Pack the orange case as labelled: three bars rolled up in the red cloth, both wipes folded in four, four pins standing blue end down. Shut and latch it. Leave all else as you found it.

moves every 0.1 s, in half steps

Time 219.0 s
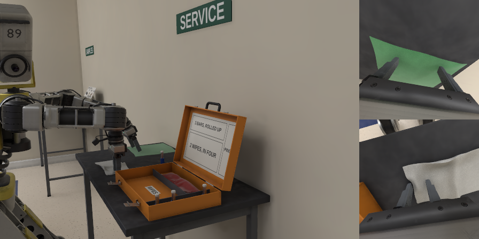C509 R426611602499600503457496590030e440540531 L436608695534592516456500590101e348535681

R495506507
R495506507501500502495
R495506509
R495506507501498502494
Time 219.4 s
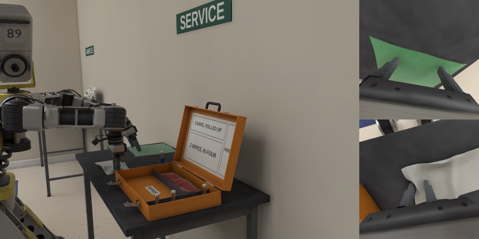C509 R425611603498600504457496590019e440540532 L436608695534592516456500590101e348535681

R495506507
R497508505500500500496
R497508505
R495506504500500500495
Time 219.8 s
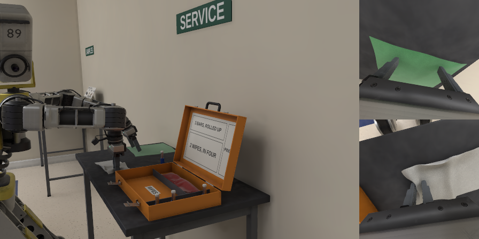C509 R425611605498600505457495590010e440541533 L436608695534592516456500590101e348535681

R495506504
R495508504498500501497
R495508504
R495506504
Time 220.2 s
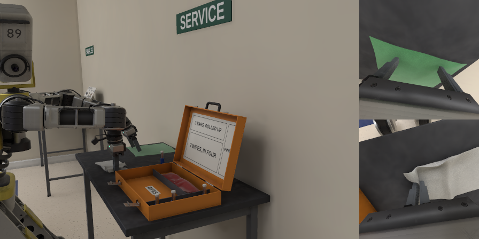C509 R424611605498600505457495590006e439541534 L436608695534592516456500590101e348535681

R497506505
R498506504501500502500
hold
hold
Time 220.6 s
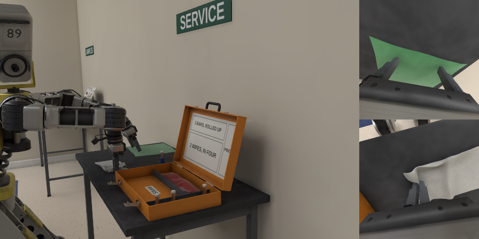C509 R424611606498600505457494590005e439541534 L436608695534593516456500590101e348535681

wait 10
R497504500
R497502500
R498496501497498500500
R498490501496498498495
R500480503
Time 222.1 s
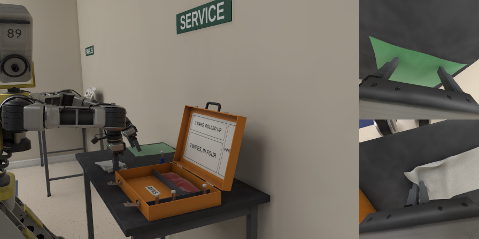C509 R424610606498600504456496590004e439540535 L436608695534593516456500590101e348535681

R500474503497500500500
R498468504496500498500
R497466505496500498500
R496460508
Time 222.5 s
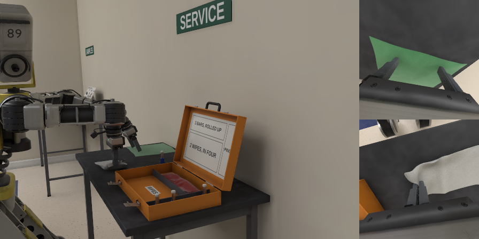C509 R423603607500600501456499590003e439536537 L436608695534593516456500590101e348535681

R497454510497500500500
R497446512
R495442517
R495438517
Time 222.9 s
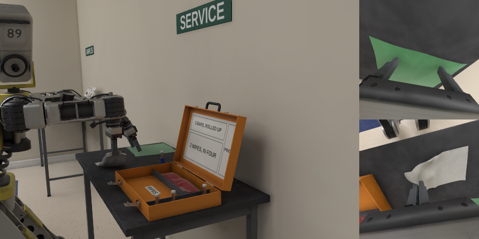C509 R423592610500600500456500590003e438531539 L436608695534593516456500590101e348535681

R497436512
R502436509
R504436505
R509436498
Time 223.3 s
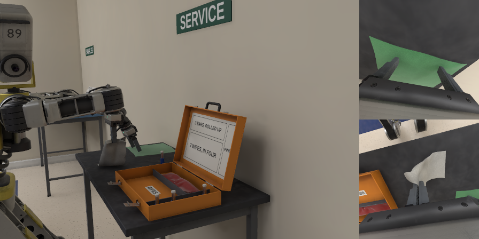C509 R423578612500600500456500590003e436524541 L436608695534593516456500590101e348535681

R514434492
R517436486
R517440486
R514450489
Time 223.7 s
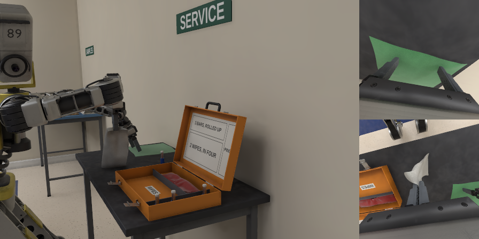C509 R426564610500600500456500590003e436517539 L436608695534593516456500590101e348535681

R513462490
R507476492
R505484496
hold
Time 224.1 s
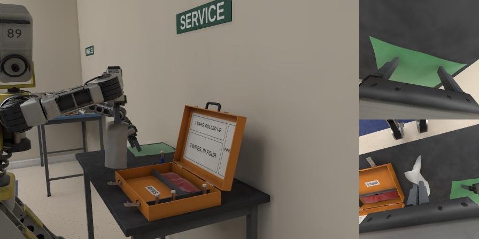C509 R428558608500600500456500590003e436515537 L436608695534593516456500590101e348535681

hold
hold
hold
R500500500
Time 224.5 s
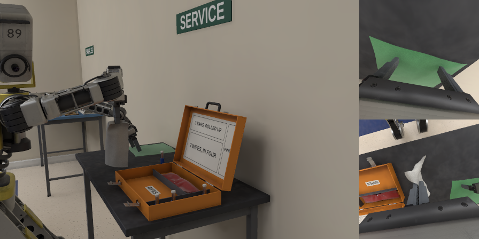C509 R428557608500600500456500590003e436514537 L436608695534593516456500590101e348535681

hold
hold
hold
hold
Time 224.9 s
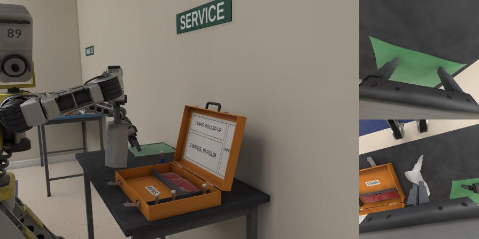C509 R428557608500600500456500590003e436514537 L436608695534593516456500590101e348535681

hold
hold
hold
R500500500500504500500
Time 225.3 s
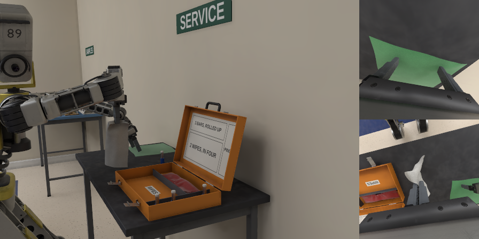C509 R428557608500600500456500590003e436514537 L436608695534593516456500590101e348535681

R502500499500506500500
R503500498500512500500
R502500496500520500500
R502500496500528500500
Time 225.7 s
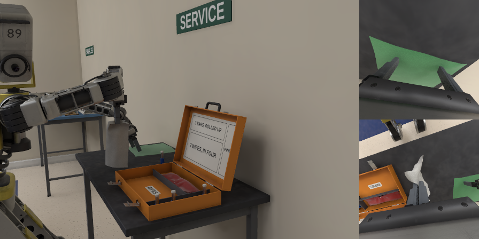C509 R428557608500600500465500594003e436514537 L436608695534593516456500590101e348535681

R505498496500532500500
R505498496500534500500
R505498496500536500500
R505500496500536500500
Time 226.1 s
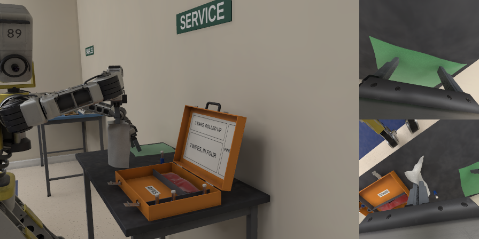C509 R429557607500600500489500599003e436514536 L436608695534593516456500590101e348535681

R506500495500536500500
R505498493500538500500
R503498495500538500500
R503500495500536500500
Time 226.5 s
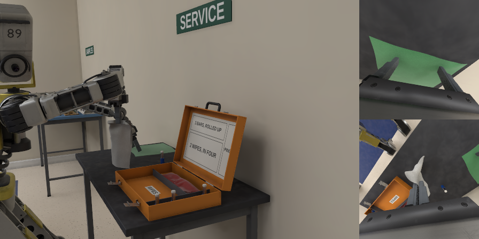C509 R430557606500600500517500599003e436513534 L436608695534593516456500590101e348535681

R505500496500536500500e498488494
R505498496500538500500
R505498496500538500500
R506500495500536500500
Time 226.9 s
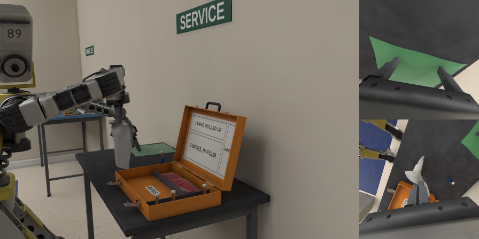C509 R431557605500600500544500590003e436511533 L436608695534593516456500590101e348535681

R505500493500536500500
R503498495500538500500
R503498495500538500500
R505500496500536500500
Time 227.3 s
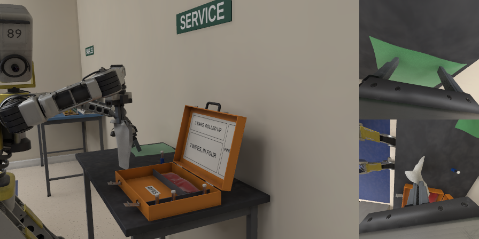C509 R432557604500600500567500574003e436510532 L436608695534593516456500590101e348535681

R505500496500536500500
R505498496500536500500
R505498493500536500500
R505500493500536500500
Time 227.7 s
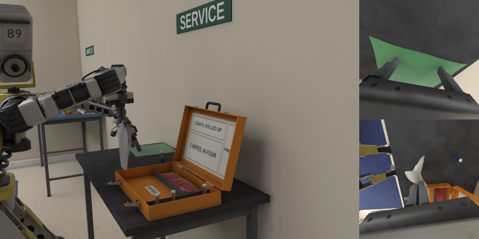C509 R433556603500600500584500553003e436509531 L436608695534593516456500590101e348535681

R505500493500536500500
R506500495500536500500
R506500495500538500500
R505500493500538500500
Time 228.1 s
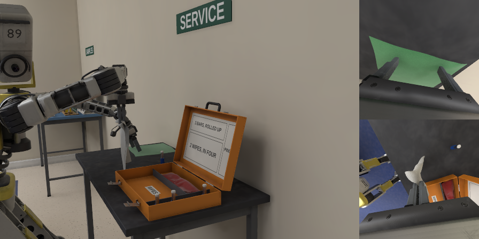C509 R434557601500600500596500528003e436508529 L436608695534593516456500590101e348535681

R505500493500536500500
R505500493500536500500
R505500493500538500500
R505500493500538500500
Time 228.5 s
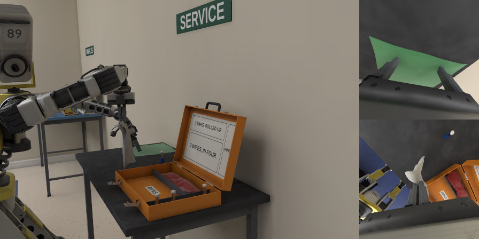C509 R436557600500600500600500501003e436507528 L436608695534593516456500590101e348535681

R505500493500536500500e497488492
R507500492500536500500
R505498493500538500500
R505498493500538500500
